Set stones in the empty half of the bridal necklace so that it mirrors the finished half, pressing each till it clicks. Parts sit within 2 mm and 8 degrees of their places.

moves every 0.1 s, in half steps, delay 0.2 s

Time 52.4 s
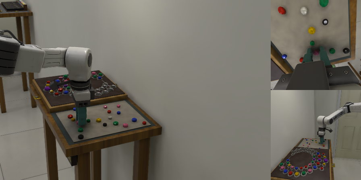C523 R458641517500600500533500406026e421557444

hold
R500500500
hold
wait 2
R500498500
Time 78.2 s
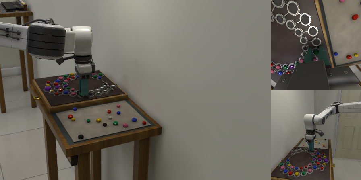C523 R454635563500600500533500406022e442558480

hold
R498494500
R498488500500500500478
R500488498
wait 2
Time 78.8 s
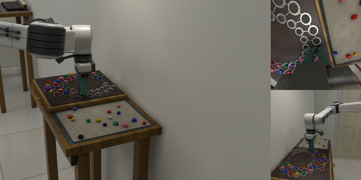C523 R454633563500600500533500406022e442557480

hold
hold
hold
hold
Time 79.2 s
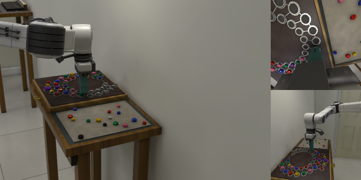C523 R454633563500600500533500406000e442557479

hold
R500504500e502496502
R500508500
R500514500
R498518502
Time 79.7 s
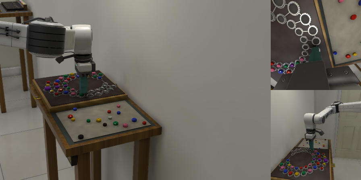C523 R454634563500600500533500406000e442556480

R498524500
R498530500
R500518500
R500506500
R498504500
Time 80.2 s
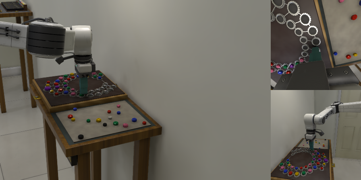C523 R454634563500600500533500406000e442557480

hold
hold
R500492500
R502482498
